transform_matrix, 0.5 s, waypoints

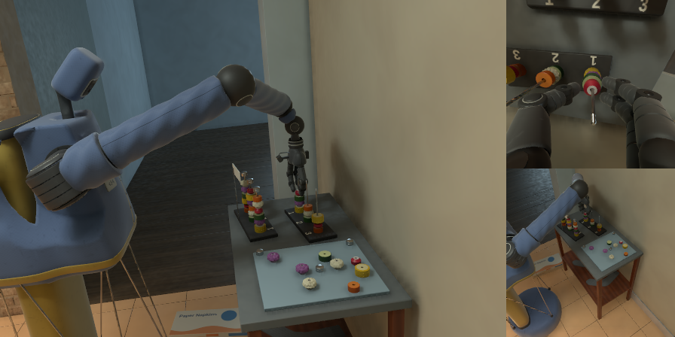R 820 208 119, 0 -1 -100, -16 99 -1, 35, tips 0 -30 176, 15 28 178, -15 28 178. Base. Camera 556 -1370 736, 5 95 -31, 99 -8 -9
matrix: -0.987 -0.159 0.002 0.820 -0.159 0.987 -0.010 0.208 -0.001 -0.010 -1.000 0.119; gripper: 0.035; thumb: 0.000 -0.030 0.176; index: 0.015 0.028 0.178; middle: -0.015 0.028 0.178
base: 0.000 0.000 0.000

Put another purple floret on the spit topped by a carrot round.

matrix: -0.987 -0.159 0.006 0.783 -0.159 0.987 -0.010 0.194 -0.004 -0.011 -1.000 0.218; gripper: 0.047; thumb: 0.000 -0.036 0.176; index: 0.015 0.034 0.178; middle: -0.015 0.034 0.178
base: 0.000 0.000 0.001
